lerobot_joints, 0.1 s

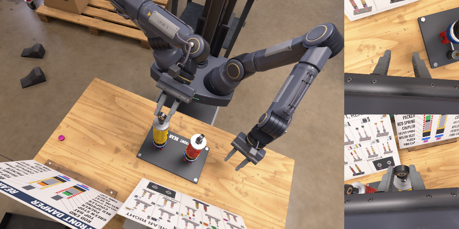R joints -12 30 52 89 -81 81 80, 512 -1 313, 76 -10 -65, -14 -99 0, 29. L joints 56 15 50 109 -26 35 -17, 491 296 114, 46 -17 -87, -35 -94 0, 42. Torso joints 374. Base. Camera 799 99 916, -45 -11 -89, -39 92 8
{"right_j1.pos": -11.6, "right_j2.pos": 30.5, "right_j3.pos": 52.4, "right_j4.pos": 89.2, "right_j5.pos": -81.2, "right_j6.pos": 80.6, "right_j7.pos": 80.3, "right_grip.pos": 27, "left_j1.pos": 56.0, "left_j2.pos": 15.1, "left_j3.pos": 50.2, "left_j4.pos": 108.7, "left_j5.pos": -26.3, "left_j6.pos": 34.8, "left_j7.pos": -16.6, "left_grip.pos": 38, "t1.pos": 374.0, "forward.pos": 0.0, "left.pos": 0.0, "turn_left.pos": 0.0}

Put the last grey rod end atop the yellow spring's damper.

{"right_j1.pos": -11.5, "right_j2.pos": 30.3, "right_j3.pos": 52.4, "right_j4.pos": 89.6, "right_j5.pos": -81.2, "right_j6.pos": 80.6, "right_j7.pos": 80.6, "right_grip.pos": 6, "left_j1.pos": 56.1, "left_j2.pos": 15.0, "left_j3.pos": 50.3, "left_j4.pos": 108.7, "left_j5.pos": -26.2, "left_j6.pos": 34.7, "left_j7.pos": -16.7, "left_grip.pos": 38, "t1.pos": 374.0, "forward.pos": 0.1, "left.pos": 0.0, "turn_left.pos": 0.0}
